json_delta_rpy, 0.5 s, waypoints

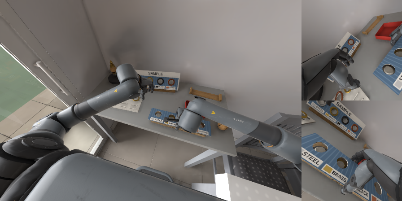R 443 -63 56, 2 0 -100, 100 -3 2, 87, tips 17 -5 123, 28 97 125, 6 98 124, -17 98 121. L 512 151 151, -1 0 -100, -94 33 1, 59, tips 16 -9 124, 27 -84 125, 6 -85 125, -13 -40 66. Base. Camera 124 20 595, 61 17 -78, 26 -96 0

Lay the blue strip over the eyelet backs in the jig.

{"right": {"position": {"x": 0.4, "y": -0.6, "z": -9.1}, "rotation": {"roll": 0.0, "pitch": 0.2, "yaw": 0.0}, "grip": 0.75, "thumb": {"thumb_x": 0.0, "thumb_y": 7.1, "thumb_z": 1.7}, "index": {"index_x": 0.0, "index_y": -4.4, "index_z": 0.7}, "middle": {"middle_x": 0.0, "middle_y": -0.7, "middle_z": 0.1}, "ring": {"ring_x": 0.0, "ring_y": -0.7, "ring_z": 0.3}}, "left": {"position": {"x": -0.5, "y": 0.0, "z": 0.1}, "rotation": {"roll": 0.1, "pitch": -0.1, "yaw": 0.5}, "thumb": {"thumb_x": 0.1, "thumb_y": -0.8, "thumb_z": 0.0}, "index": {"index_x": -0.3, "index_y": 0.5, "index_z": 0.0}, "middle": {"middle_x": 0.0, "middle_y": -0.2, "middle_z": 0.0}, "ring": {"ring_x": -0.1, "ring_y": -0.2, "ring_z": -0.3}}}
